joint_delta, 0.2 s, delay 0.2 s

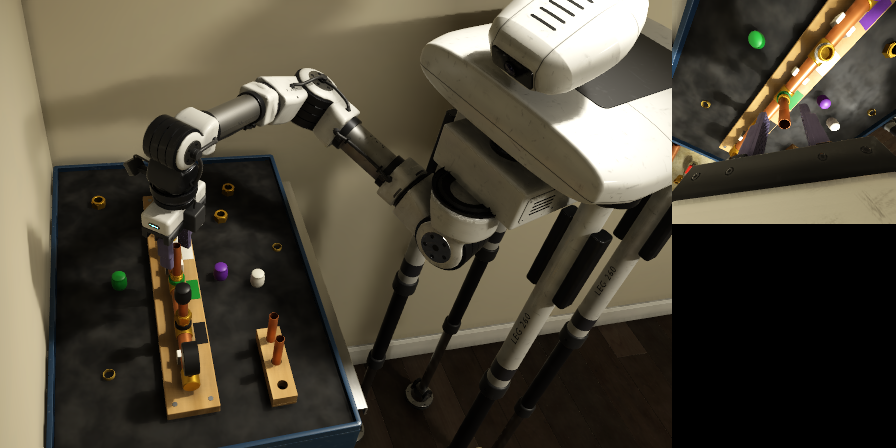R joints 75 107 -75 98 -71 103 -97, 685 -188 123, -1 0 -100, -82 -57 1, 43. Torso joints 627. Base. Camera 975 502 923, -49 -54 -69, -82 55 15

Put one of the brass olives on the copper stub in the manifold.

R496510510487509511497500
